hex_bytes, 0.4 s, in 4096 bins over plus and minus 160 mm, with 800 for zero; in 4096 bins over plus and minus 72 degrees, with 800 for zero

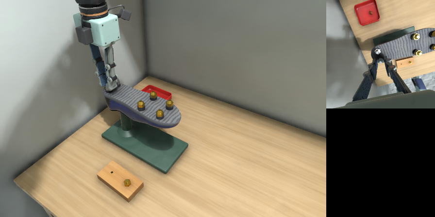R -162 367 564, 0 100 -1, 80 -1 -59, 24. Base. Camera 580, -1 64 77, 100 1 0

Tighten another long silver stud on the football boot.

97D7EF7218038077CECE2800800800
